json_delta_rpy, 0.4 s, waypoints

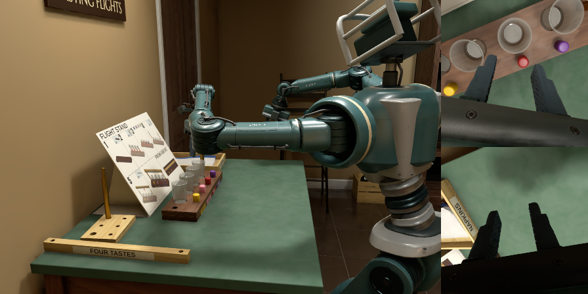R 623 -160 138, 24 18 -95, -78 -54 -30, 35. L 550 278 158, 20 0 -98, 8 -100 2, 43. Base. Camera -461 1009 488, 75 -62 -25, -64 -77 -3

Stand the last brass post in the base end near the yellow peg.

{"right": {"position": {"x": 0.0, "y": -0.1, "z": -0.1}}, "left": {"position": {"x": -67.4, "y": 133.5, "z": -0.9}, "rotation": {"roll": 0.5, "pitch": 0.0, "yaw": 0.0}}, "base": {"forward": 0.0, "left": 0.2, "turn_left": 0.0}}
